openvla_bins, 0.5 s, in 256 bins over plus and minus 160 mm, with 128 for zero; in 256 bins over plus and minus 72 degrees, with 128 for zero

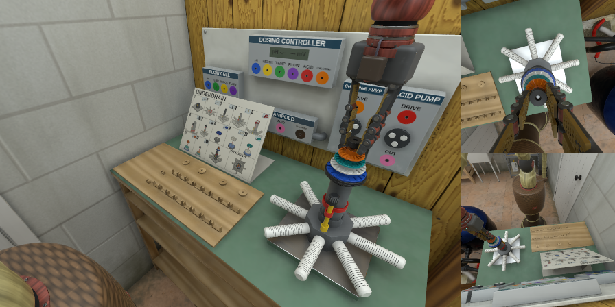R 260 -31 451, 3 83 56, 64 41 -65, 29. Base. Camera 571, -3 -83 -56

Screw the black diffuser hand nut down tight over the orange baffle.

127 128 128 128 119 122 74 128 128 128
